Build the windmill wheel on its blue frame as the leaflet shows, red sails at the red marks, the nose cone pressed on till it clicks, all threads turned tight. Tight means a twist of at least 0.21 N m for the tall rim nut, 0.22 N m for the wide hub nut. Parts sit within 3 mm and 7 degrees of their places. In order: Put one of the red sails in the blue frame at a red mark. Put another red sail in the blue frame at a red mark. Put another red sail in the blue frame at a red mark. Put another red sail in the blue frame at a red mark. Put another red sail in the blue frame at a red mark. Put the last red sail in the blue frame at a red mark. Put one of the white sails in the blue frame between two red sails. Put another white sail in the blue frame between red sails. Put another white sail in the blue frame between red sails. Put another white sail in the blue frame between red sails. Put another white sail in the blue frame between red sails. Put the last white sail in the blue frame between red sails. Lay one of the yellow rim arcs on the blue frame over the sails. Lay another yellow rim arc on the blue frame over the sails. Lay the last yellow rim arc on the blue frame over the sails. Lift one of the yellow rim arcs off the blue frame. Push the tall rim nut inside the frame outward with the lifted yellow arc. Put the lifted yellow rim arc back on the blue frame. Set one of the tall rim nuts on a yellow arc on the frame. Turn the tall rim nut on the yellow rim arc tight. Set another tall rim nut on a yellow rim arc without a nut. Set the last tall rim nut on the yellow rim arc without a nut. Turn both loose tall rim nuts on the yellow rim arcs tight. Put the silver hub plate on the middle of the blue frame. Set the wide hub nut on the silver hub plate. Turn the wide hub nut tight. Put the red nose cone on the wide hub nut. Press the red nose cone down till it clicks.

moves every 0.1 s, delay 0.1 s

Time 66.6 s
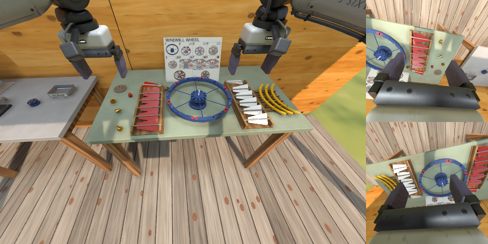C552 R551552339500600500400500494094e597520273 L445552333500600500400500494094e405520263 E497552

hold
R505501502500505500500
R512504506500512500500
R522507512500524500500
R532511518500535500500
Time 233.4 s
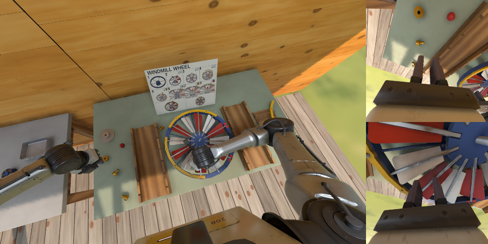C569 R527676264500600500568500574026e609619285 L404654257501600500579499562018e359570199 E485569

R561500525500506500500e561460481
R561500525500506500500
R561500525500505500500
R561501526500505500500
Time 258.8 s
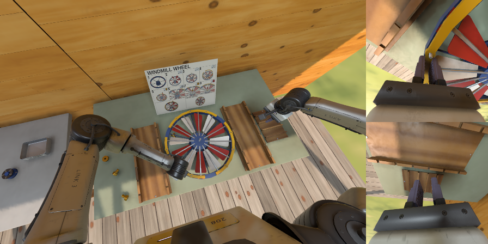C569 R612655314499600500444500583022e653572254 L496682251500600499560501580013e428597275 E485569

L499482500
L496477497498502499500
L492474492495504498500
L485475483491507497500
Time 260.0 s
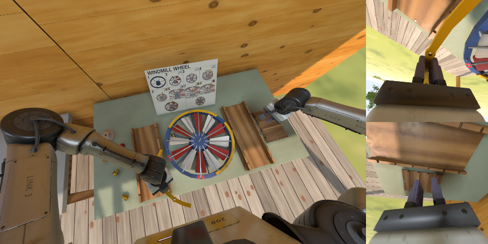C569 R612655314499600500444500583022e653572254 L478659231505591460579521558013e406579270 E485569

L499520498e495525491
L499519500500500500500e495522491
L499514500e495520490
L500508501e497510495
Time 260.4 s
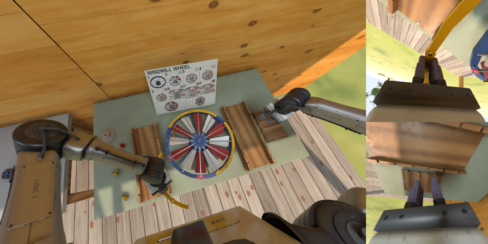C569 R612655314499600500444500583022e653572254 L477666229504590457579523556013e403591265 E485569

hold
hold
hold
L498501502500502499500
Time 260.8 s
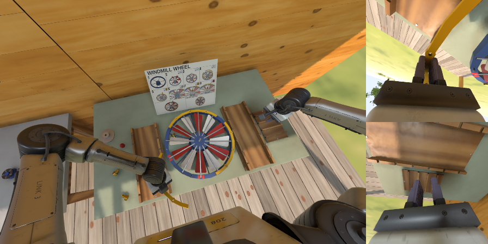C569 R612655314499600500444500583022e653572254 L477668229505590457579523556013e403592265 E485569

L496503504500504498500
L494506508501506497500
L493507510501507497500e492504493
L492507511501508496500e489508489
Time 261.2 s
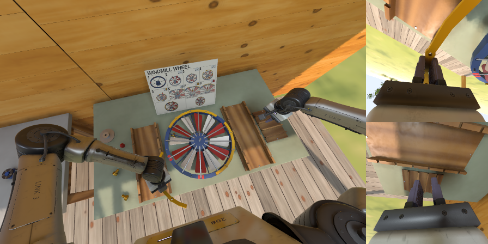C569 R612655314499600500444500583022e653572254 L476669231505590457583521552013e402591264 E485569

L492507512500508496500e490505491
L492507513500508496500e495500496
L493507515501509496500
L493507515501510496500
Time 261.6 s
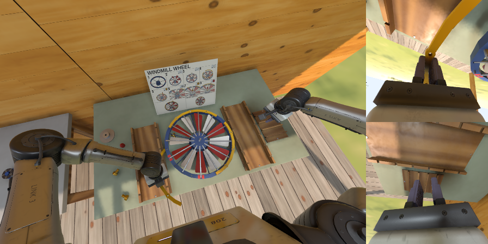C569 R612655314499600500444500583022e653572254 L472672236505590457590515541013e398592261 E485569

L493508516501511495500
L493509519501511494500
L493509520501512494500
L495509520501512494500
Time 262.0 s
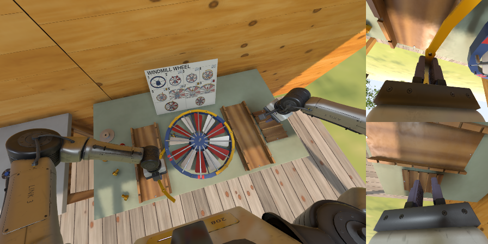C569 R612655314499600500444500583022e653572254 L469676243505590457596508527013e397591261 E485569

L496509520501512495500
L497509520501511495500
L498509518501511495500
L499508516501510495500
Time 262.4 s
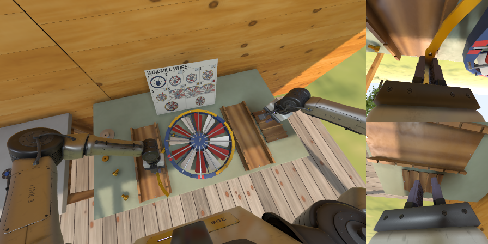C569 R612655314499600500444500583022e653572254 L468679250504590457599501512013e399592262 E485569

L500507515501509496500
L500506515501508496500
L501506514500508496500
L501505512500507497500
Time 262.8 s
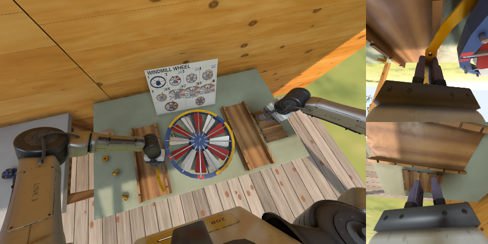C569 R612655314499600500444500583022e653572254 L468683258504590457600494497013e401593263 E485569

L501504509501505498500
L500502505501503498500
L500501502500501499500
L500500500
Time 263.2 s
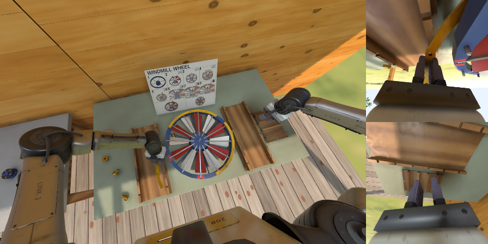C569 R612655314499600500444500583022e653572254 L468684261504590457599491490013e402594263 E485569

hold
hold
L499499501
L499499503
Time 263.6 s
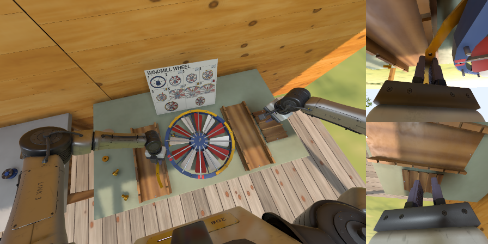C569 R612655314499600500444500583022e653572254 L468684261504590457599491490013e402594263 E485569

L498499505
L498499507
L497499508499500501500
L497499509e504496504
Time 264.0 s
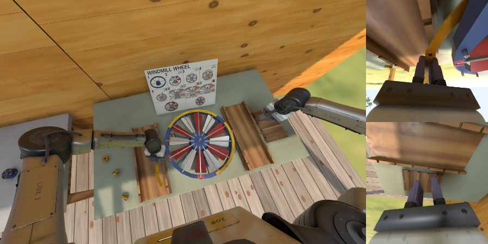C569 R612655314499600500444500583022e653572254 L467684263504590457599491491013e402594263 E485569

L497499509
L496498510500500501500
L496498511
L496498512
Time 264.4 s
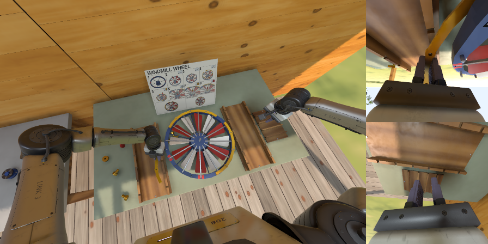C569 R612655314499600500444500583022e653572254 L466683266503590456599492491013e403593265 E485569

L496499513500499501500
L495499513
L495499513
L495498513500500501500
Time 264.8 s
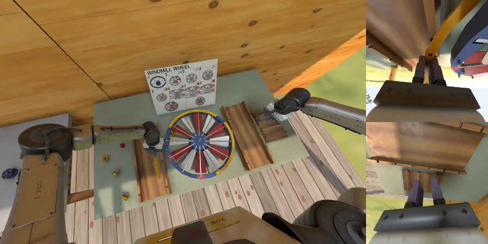C569 R612655314499600500444500583022e653572254 L464683272502590456599493492013e403592265 E485569

L495498514
L496498514499500501500
L495499513
L495499512
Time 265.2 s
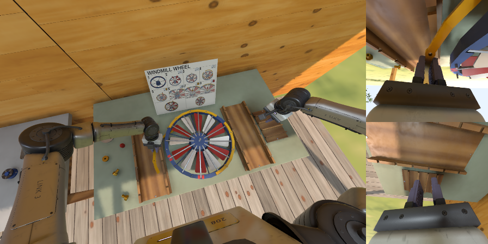C569 R612655314499600500444500583022e653572254 L462682278501589455599495491013e405592266 E485569

L495499512500500501500e505498504
L496499512e506496505
L497498512500500501500e505497504
L496498511
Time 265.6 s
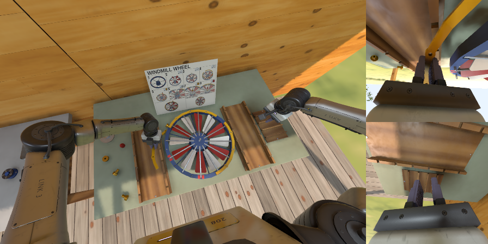C569 R612655314499600500444500583022e653572254 L460682283500589455600496491013e406591267 E485569

L496499510500500501500
L496499510
L498499509
L498499507
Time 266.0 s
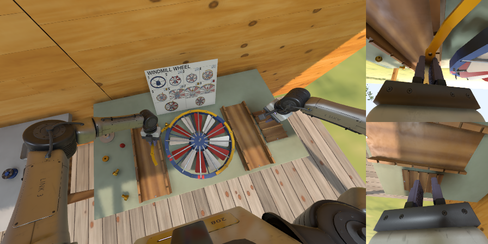C569 R612655314499600500444500583022e653572254 L459681287499589454600496491013e407591268 E485569

L498500505499500501500
L498500503
hold
hold
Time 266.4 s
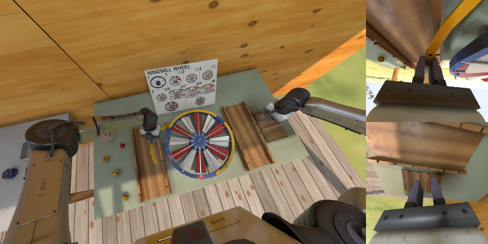C569 R612655314499600500444500583022e653572254 L458681288498589454600497491013e408591268 E485569

hold
L500499502
L499499505
L498499508
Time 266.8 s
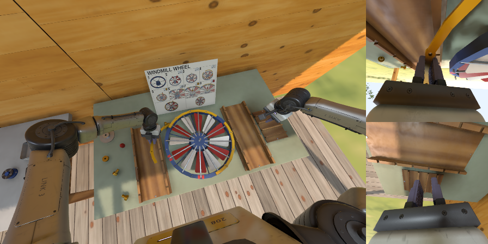C569 R612655314499600500444500583022e653572254 L458681289498589454600497491013e408591268 E485569

L497499508
L498498505500499500500
L499497500500498501500
L500496494500497502500
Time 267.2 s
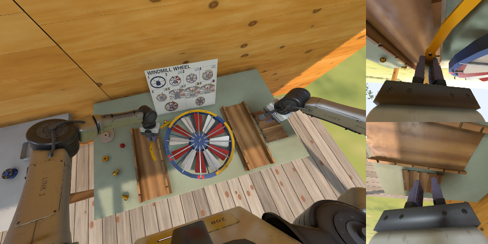C569 R612655314499600500444500583022e653572254 L457681291499589454600498493013e408591268 E485569

L501495489500496503500
L501492485500493504500
L501489483500491505500e490486498
L501486482500489505500
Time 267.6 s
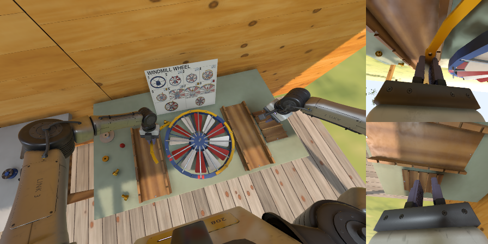C569 R612655314499600500444500583022e653572254 L457678286498589454600502500013e406590268 E485569

L502482482500489505500
L501473484500491505500
L501465488500493504500
L502459491500494503500e490471498
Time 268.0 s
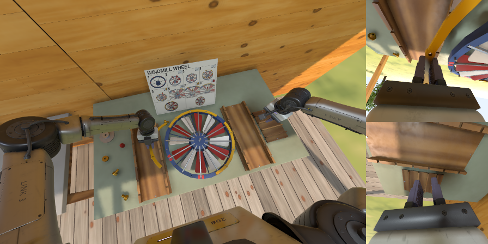C569 R612655314499600500444500583022e653572254 L458669279498589454599509514013e402583267 E485569

L503459491500493502500
L511468487503491502500
L521482482506487501500
L534499476511483501500
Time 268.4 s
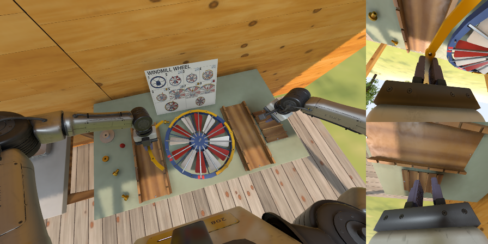C569 R612655314499600500444500583022e653572254 L462654273501591458595512528013e397571265 E485569

L542511473514479502500
L546517470515477503500
L545518470515477504500
L542518472515478504500
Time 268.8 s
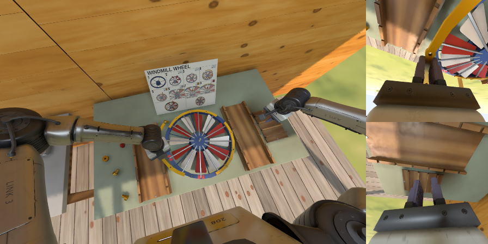C569 R612655314499600500444500583022e653572254 L480660262506598479582507557013e405576270 E485569

L538519475513479505500
L531523480510482504500
L523525485508486504500
L516522489505490503500
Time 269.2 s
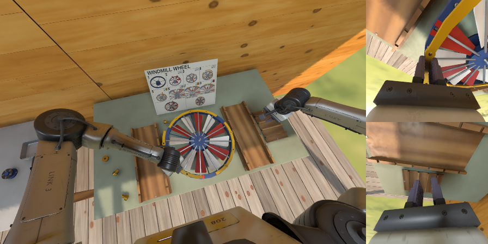C569 R612655314499600500444500583022e653572254 L493669253503600496564501576013e419590274 E485569

L511516492504493503500
L506508496
hold
hold
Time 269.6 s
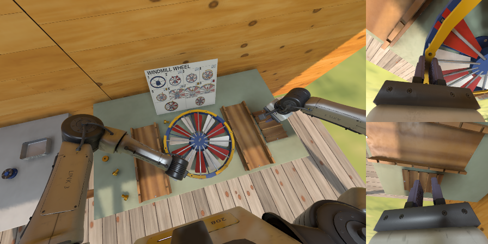C569 R612655314499600500444500583022e653572254 L496674251501600500560500580013e424595274 E485569

hold
L500505500
L500510500
L500513499500500501500
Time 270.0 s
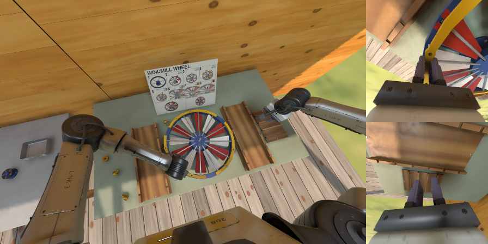C569 R612655314499600500444500583022e653572254 L496675251501600500560500580013e424596274 E485569

L500512499
L500511500
L500510500
L500508500
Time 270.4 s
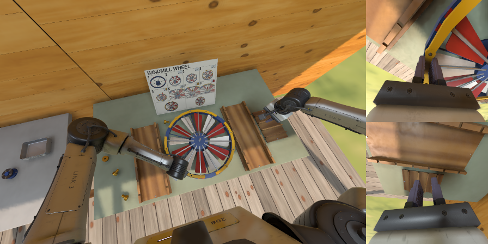C569 R612655314499600500444500583022e653572254 L496680251500600499560500580013e425599273 E485569

L499507500500500500500
hold
hold
hold
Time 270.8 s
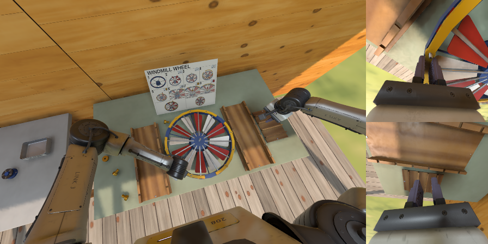C569 R612655314499600500444500583022e653572254 L496682251500600499560500580013e425601272 E485569

L500500501500500500510
L500500501500500500509
hold
hold
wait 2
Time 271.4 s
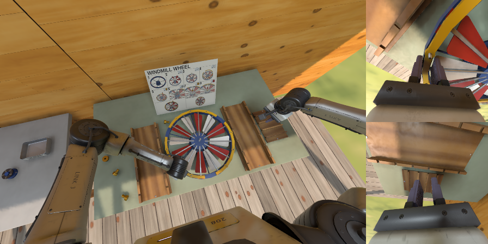C569 R612655314499600500444500583022e653572254 L496682251500600499560500580022e425601272 E485569

L500497499
L500491499e501491504
L494483498501499501500e497487504
L485477494502499503500
L483479492502499503500
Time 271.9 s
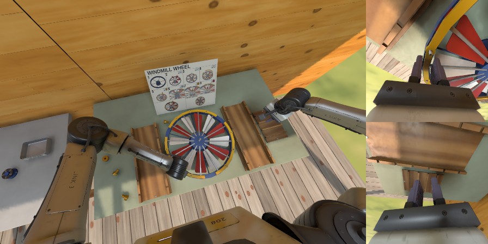C569 R612655314499600500444500583022e653572254 L495677250499600500560500580022e424596274 E485569

L490488495501499502500
hold
hold
hold
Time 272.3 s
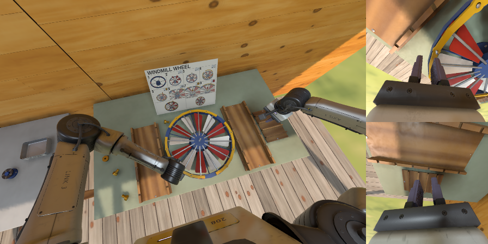C569 R612655314499600500444500583022e653572254 L491673249497600502559500581022e422594274 E485569

L476498488503498505520
L452496477506496509500e470506485
L436496469508494511500e449522467
L434498468508494512500e441533452
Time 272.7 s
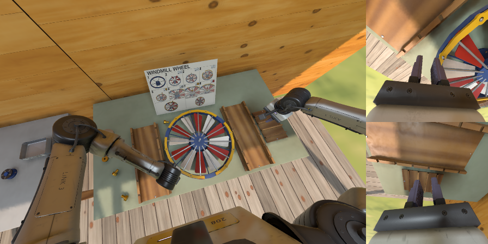C569 R612655314499600500444500583022e653572254 L479672243489599507556500583022e411598267 E485569

L436501468508494513500e448526453
L439505470507494513500e455517454
L444513473507495512500e456519447
L448520474506495511500e457522436
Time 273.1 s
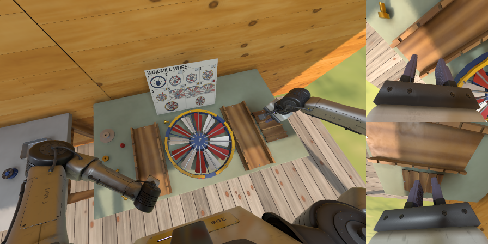C569 R612655314499600500444500583022e653572254 L456673232474595515549500587042e395605253 E485569

L452525475505496510500e462519432
L455528477505496510500e468515432
L457528479505496509500e474510434
L460526480504497508500e480506439
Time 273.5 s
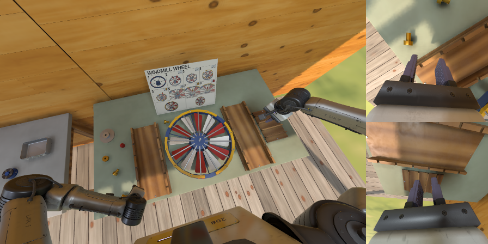C569 R612655314499600500444500583022e653572254 L434683221458589520543500590042e377613220 E485569

L468520485503498507500e487503453
L479514490502498505500e493502468
L491507496e497501484
L497502499
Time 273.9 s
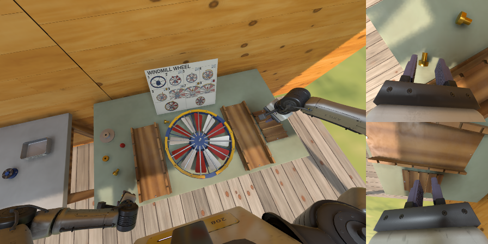C569 R612655314499600500444500583022e653572254 L423691215450584521540501592042e374614205 E485569

L499500500
hold
L500501500
L501508500500501500500e502505495
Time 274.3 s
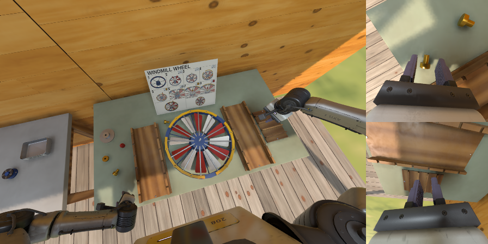C569 R612655314499600500444500583022e653572254 L423691215450584521540500592042e373614205 E485569

L501515499e504509491
L501519498500501500500e505510493
L501517499
L500510501
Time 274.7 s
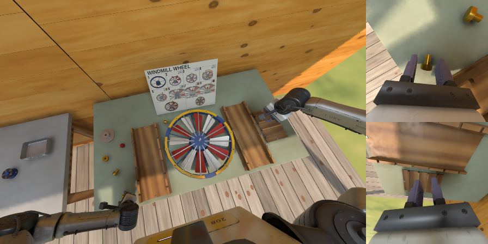C569 R612655314499600500444500583022e653572254 L423698215450584522541500591042e375617203 E485569

hold
hold
L500500499
L500500500500500500460
L500500500500500500460
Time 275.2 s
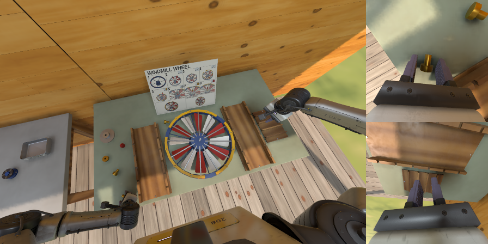C569 R612655314499600500444500583022e653572254 L423699215450584522541500591042e376618203 E485569

L500500500500500500460
hold
hold
L500500500500500500467
hold
